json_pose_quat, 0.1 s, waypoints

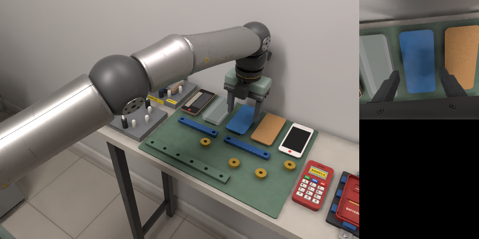R 720 -243 894, 0 0 -100, 0 -100 0, 67. Base. Camera 98 -479 1439, 60 45 -66, 57 -82 -4
{"arm": {"position": [0.720, -0.243, 0.894], "rotation": [0.000, 1.000, 0.002, 0.000], "gripper": 0.067}, "base": [0.000, 0.000, 0.000]}

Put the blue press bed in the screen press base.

{"arm": {"position": [0.720, -0.244, 0.883]}}
